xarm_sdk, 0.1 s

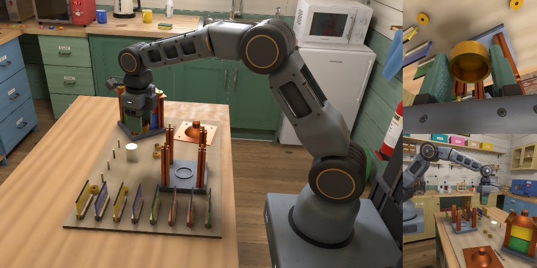R 543 -207 186, 0 0 -100, -31 -95 0, 45. Base. Camera 363 598 649, 1 -86 -52, -100 -4 5
arm.set_servo_cartesian([543.1, -207.4, 185.8, 180.0, 0.0, -17.9])
arm.set_gripper_position(405)
base.move(0.0, 0.0, 0.0)

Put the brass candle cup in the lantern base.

arm.set_servo_cartesian([495.8, -201.4, 197.7, 180.0, 0.0, -10.9])
arm.set_gripper_position(314)
base.move(-0.1, 0.0, 0.0)
